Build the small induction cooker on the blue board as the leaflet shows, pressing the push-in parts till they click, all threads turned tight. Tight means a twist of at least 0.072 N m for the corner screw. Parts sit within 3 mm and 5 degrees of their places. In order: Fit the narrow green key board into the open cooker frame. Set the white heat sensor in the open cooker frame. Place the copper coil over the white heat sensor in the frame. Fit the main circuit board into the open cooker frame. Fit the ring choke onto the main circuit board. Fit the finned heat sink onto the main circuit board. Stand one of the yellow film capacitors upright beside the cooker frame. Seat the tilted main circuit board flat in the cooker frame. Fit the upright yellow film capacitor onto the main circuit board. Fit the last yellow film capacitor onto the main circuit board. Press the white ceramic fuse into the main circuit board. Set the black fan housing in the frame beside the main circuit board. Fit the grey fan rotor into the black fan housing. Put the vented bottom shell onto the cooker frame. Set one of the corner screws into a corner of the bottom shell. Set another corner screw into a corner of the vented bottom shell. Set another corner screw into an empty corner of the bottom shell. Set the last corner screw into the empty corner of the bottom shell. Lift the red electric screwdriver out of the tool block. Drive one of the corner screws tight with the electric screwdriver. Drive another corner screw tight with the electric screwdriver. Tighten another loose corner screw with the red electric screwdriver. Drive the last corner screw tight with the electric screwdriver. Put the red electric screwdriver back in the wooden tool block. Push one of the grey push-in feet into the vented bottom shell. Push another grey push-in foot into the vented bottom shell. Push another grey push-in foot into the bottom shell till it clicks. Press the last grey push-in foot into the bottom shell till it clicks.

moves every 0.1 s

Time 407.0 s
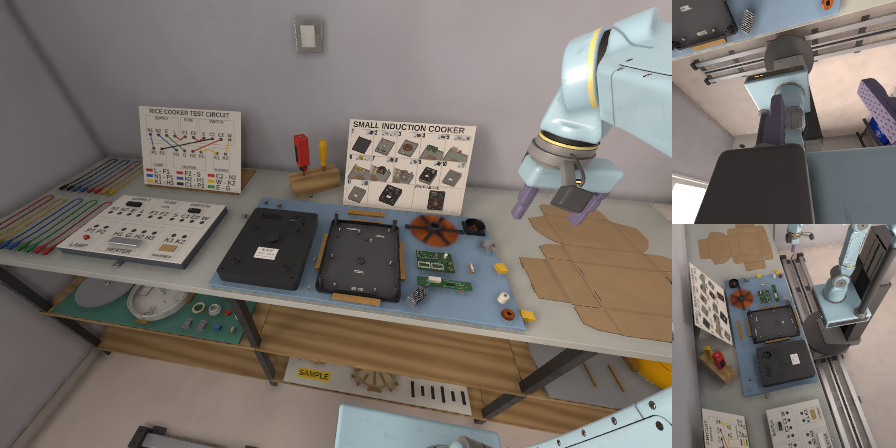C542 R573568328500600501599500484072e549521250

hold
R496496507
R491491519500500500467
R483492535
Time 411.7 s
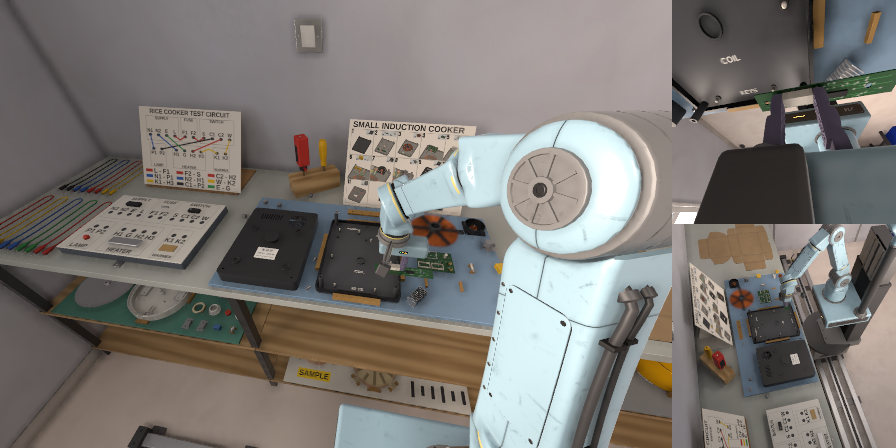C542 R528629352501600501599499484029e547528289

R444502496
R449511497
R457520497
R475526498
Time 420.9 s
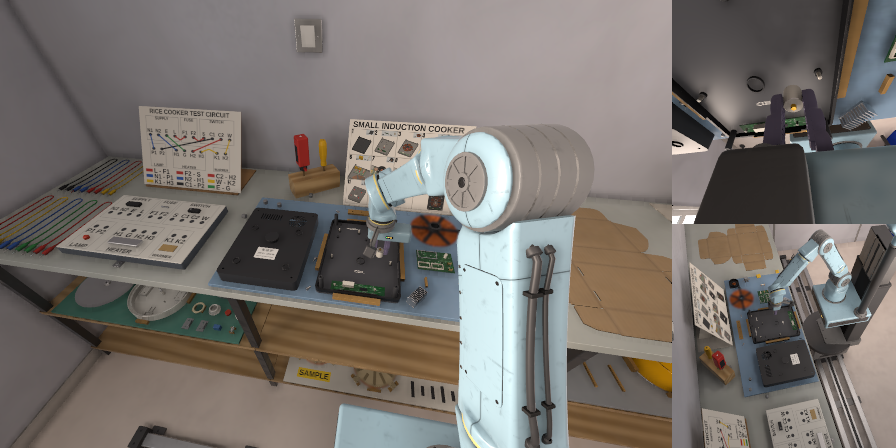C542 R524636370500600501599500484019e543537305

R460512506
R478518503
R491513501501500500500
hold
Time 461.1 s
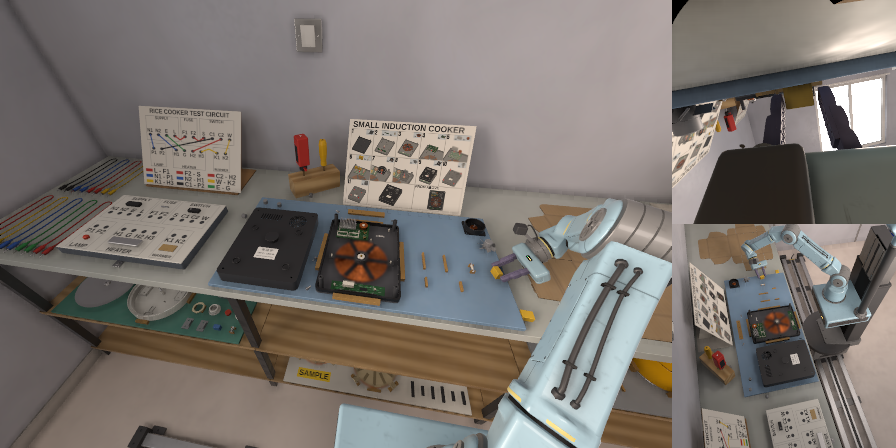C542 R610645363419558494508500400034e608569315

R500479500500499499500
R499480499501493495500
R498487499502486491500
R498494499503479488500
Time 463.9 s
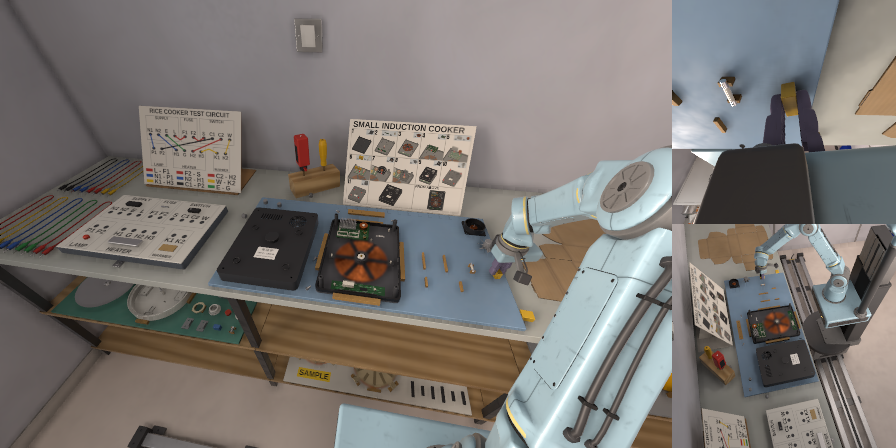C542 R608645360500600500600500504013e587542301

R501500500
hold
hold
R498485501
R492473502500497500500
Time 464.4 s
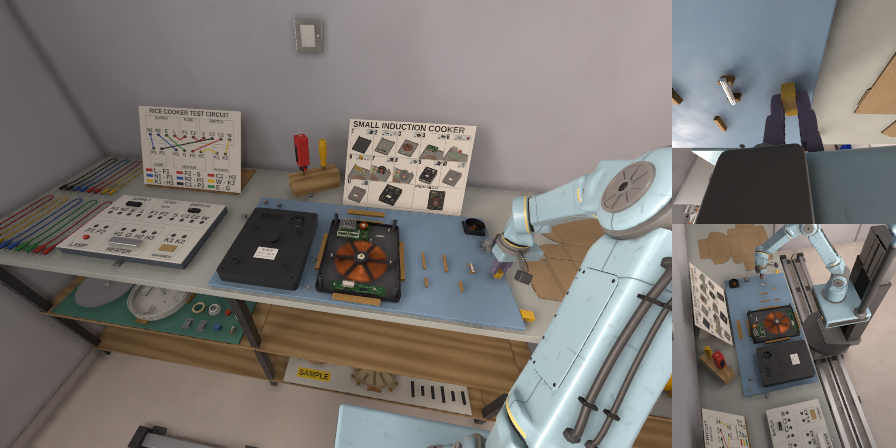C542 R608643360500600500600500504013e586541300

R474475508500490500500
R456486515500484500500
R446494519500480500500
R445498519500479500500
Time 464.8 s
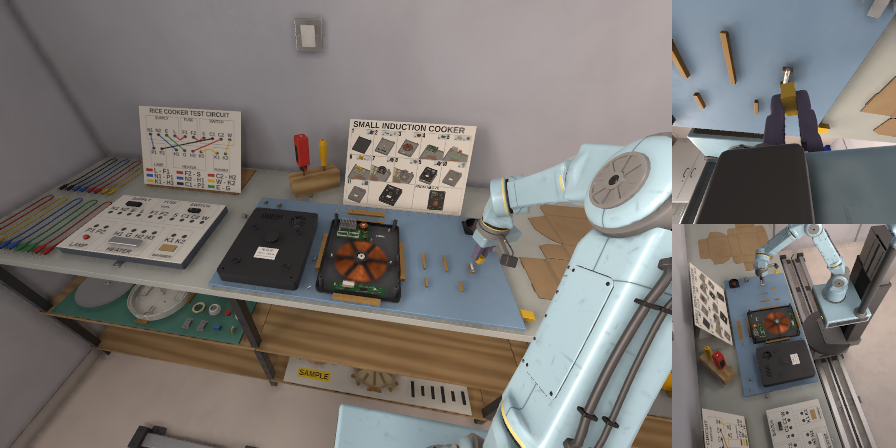C542 R591635366500600501597500526013e579538300

R445500519500479500500
R443500519500479500500e486504514
R444500519500479500500
R445500519500479500500
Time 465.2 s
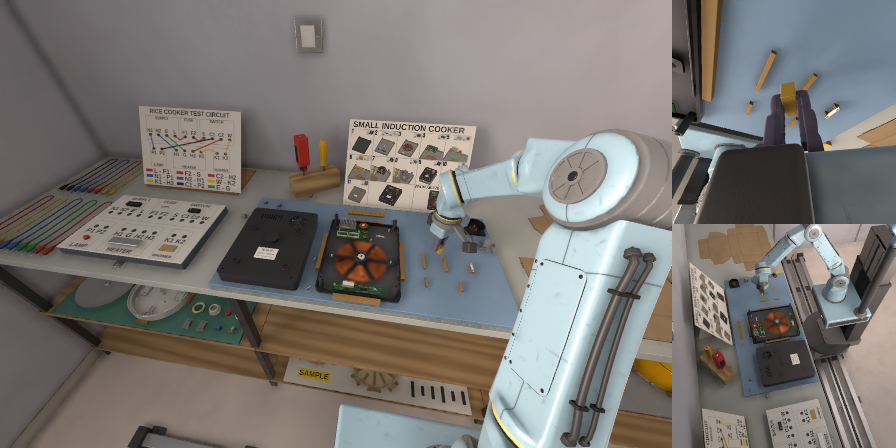C542 R566636374500600500583500556013e572540306

R444500519500479500500
R444500519500479500500
R445500519500479501500
R445500519500479501500
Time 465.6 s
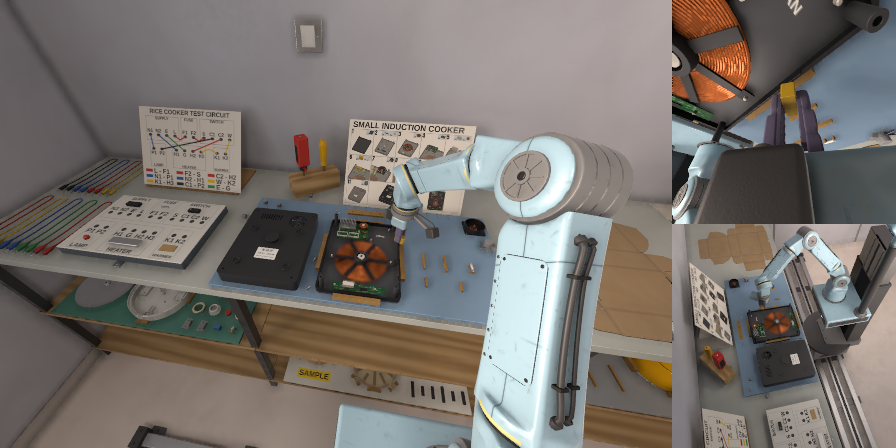C542 R542635383500600500561500579013e563545315

R444500520500479500500
R443500520500479500500
R444500519501479500500
R449502517501481500500
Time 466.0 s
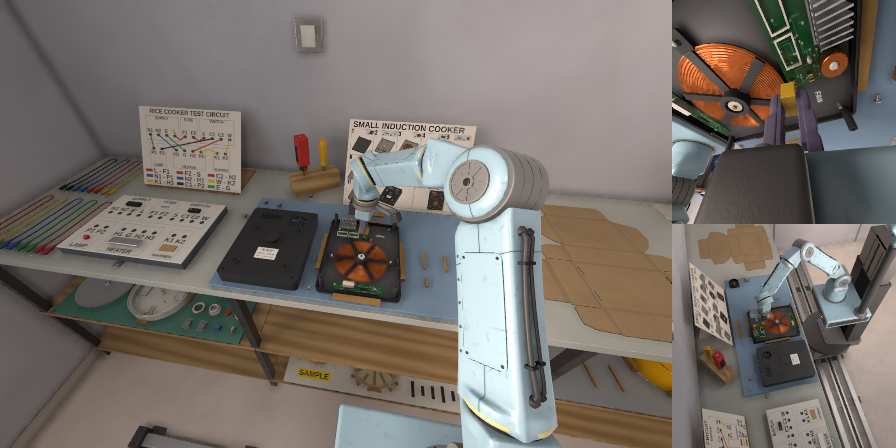C542 R517635391500600500532500595013e552553324

R461507513500485500500
R476511509500491501500
R489508504500496501500
R496503501
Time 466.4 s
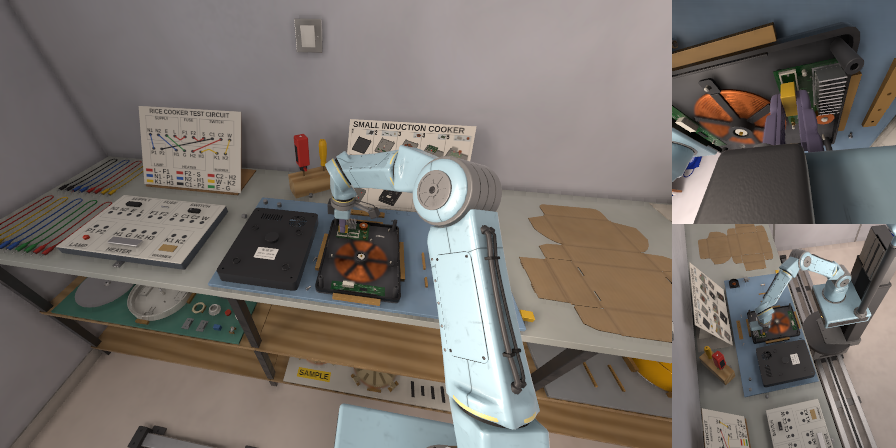C542 R505639395500600500517500599013e545559330

hold
hold
hold
R500502501
R500504502
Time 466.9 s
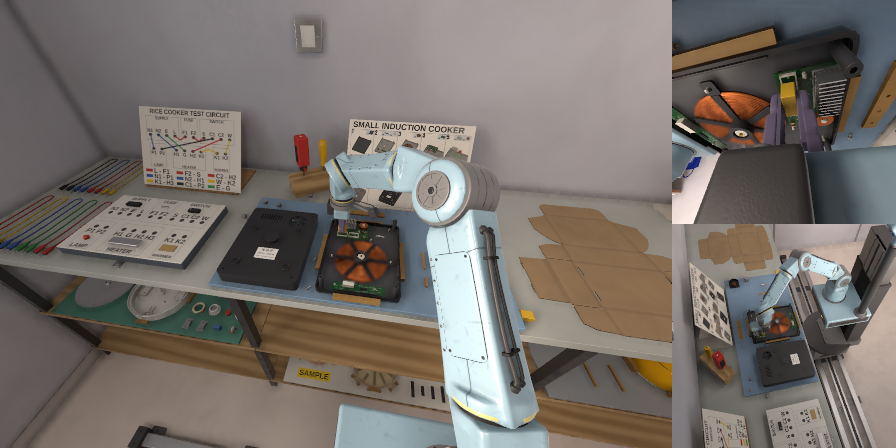C542 R504639396500600500517500599013e545560330

R500505502
R500505500
R500505500
R500505500
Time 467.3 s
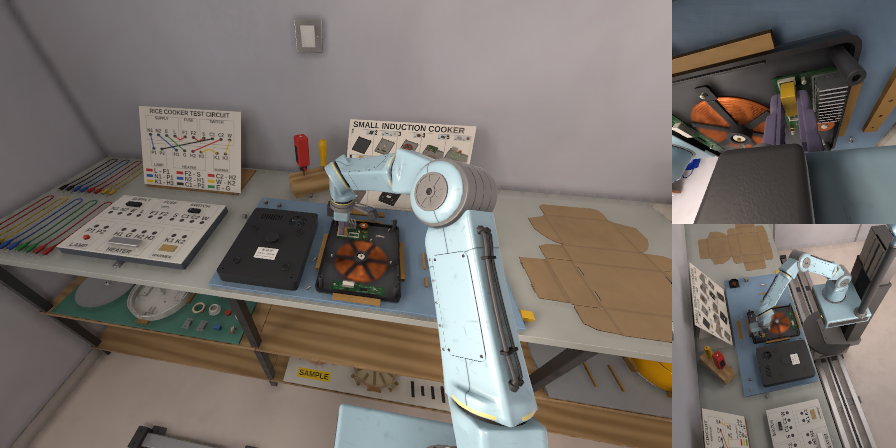C542 R504641396500600500517500599013e545561331

R500505500
R500506501
R500505501
R500507501
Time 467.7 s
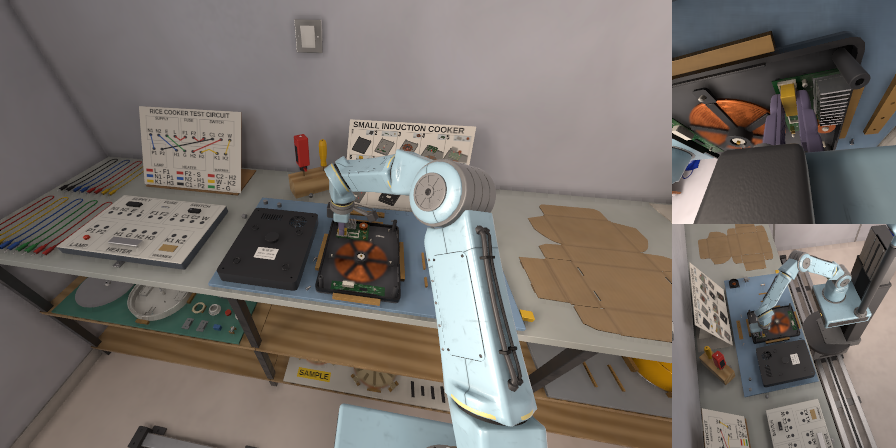C542 R504642396500600500517500599013e544561332

R500510501
R501511501
R500501501
hold
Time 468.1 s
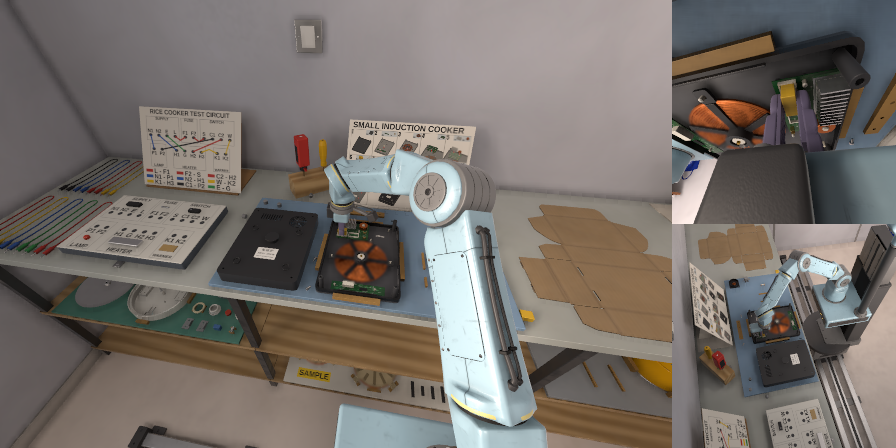C542 R504642396500600500517500599013e545561331

hold
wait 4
R501500500
R501501500
R500503500
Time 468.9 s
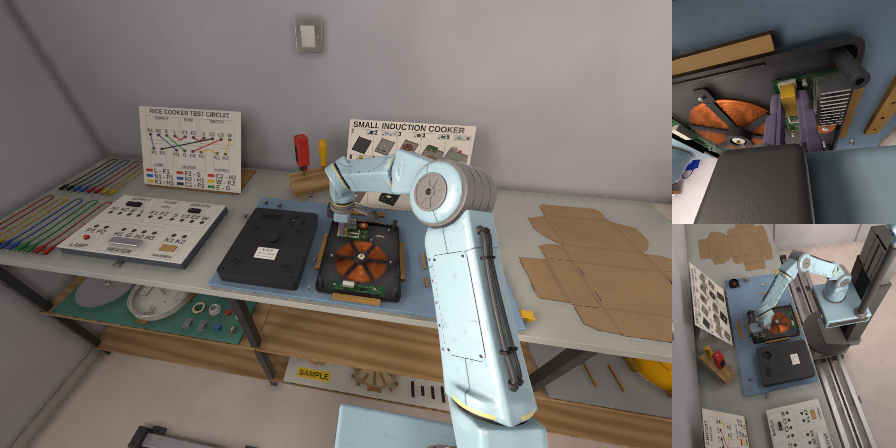C542 R504642396500600500517500599013e545561331

R500505501
R500508501
R500510501
R500512501
R500515501
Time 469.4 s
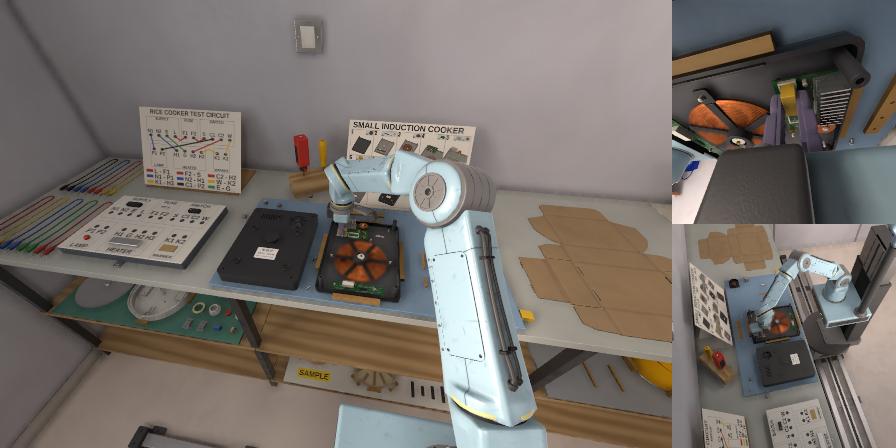C542 R504642396500600501517499599013e544561332

R500517501
R500501501500500500500
hold
hold
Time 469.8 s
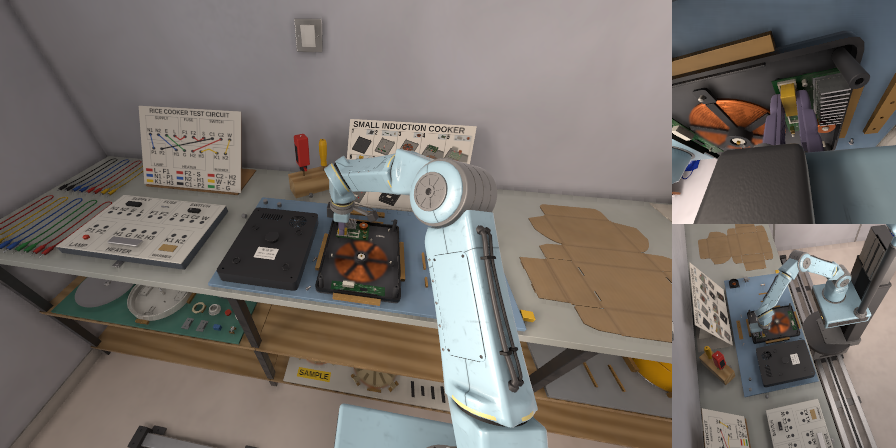C542 R504642396500600501517499599013e545561331

R500501501500500500500
hold
hold
R501495500
R503488500500500499500
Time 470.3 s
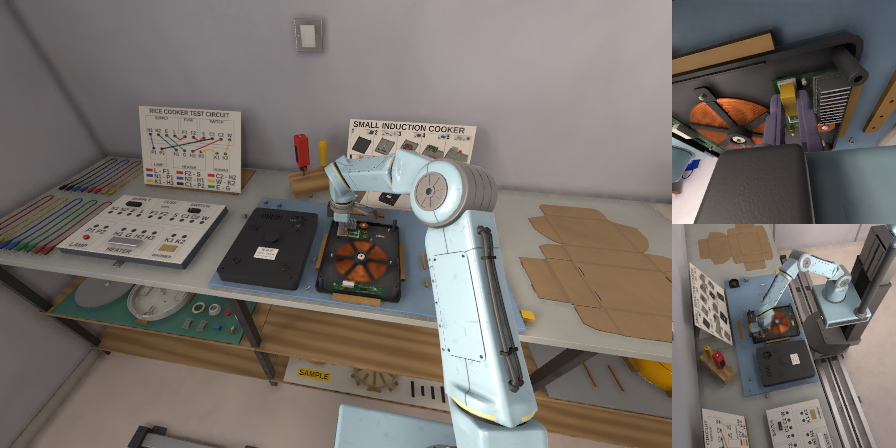C542 R504641396500600500517500599013e545560331

R511484498499501496500
R523485496498504492500
R542491494497507486500
R551496490496509483500
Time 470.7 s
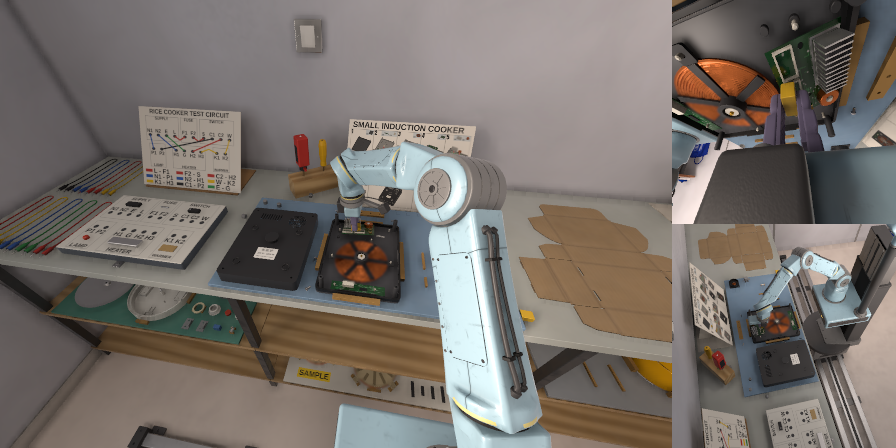C542 R517636394514599497524500597013e545557328

R556498489495510481500
R559499488494510480500
R560499488492510479500
R561499488492510479500
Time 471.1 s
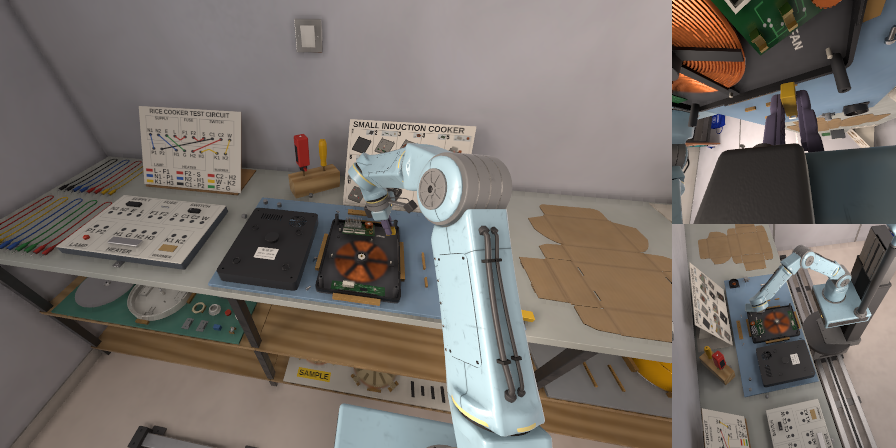C542 R543635389541590483538500592013e545555327

R560499488491510480500
R559499488490510481500
R560499489490510481500e507514512
R560499489489510481500
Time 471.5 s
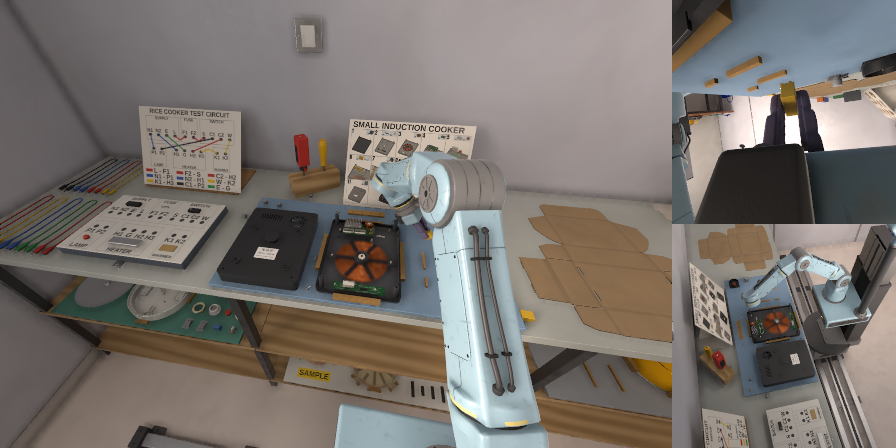C542 R570635383560571464552500585013e547559330

R561500488488510482500
R556502489488509484500
R544512491490507487500
R531521494493505491500
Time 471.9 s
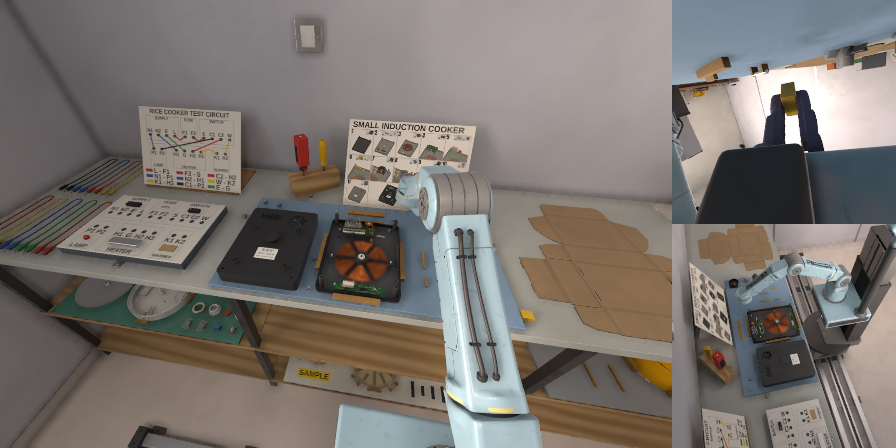C542 R591639379567550446563501578013e550569337

R516522497497502495500
R505518499
R500511500500500500500
hold
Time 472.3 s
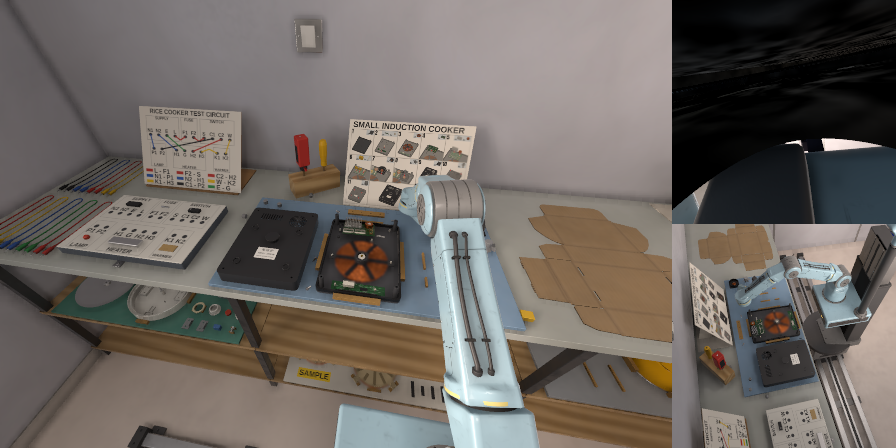C542 R594644379568547444564500577013e551575341

hold
R500501500
R500500500500500500510
R500500500500500500507
hold
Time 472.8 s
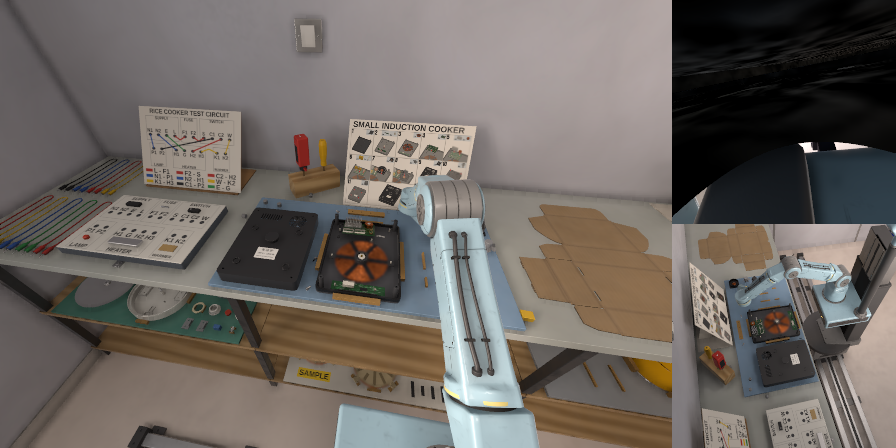C542 R594644378568547444564500577020e551575340

hold
hold
hold
R499497500
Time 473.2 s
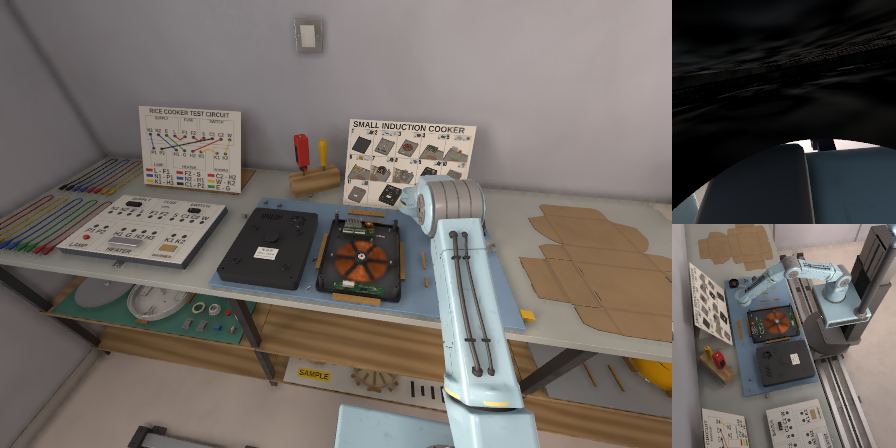C542 R594644378568547444564500577020e551574340

R499486499
R500476499501500501500
R500477500505500507500
R499486501510500514503
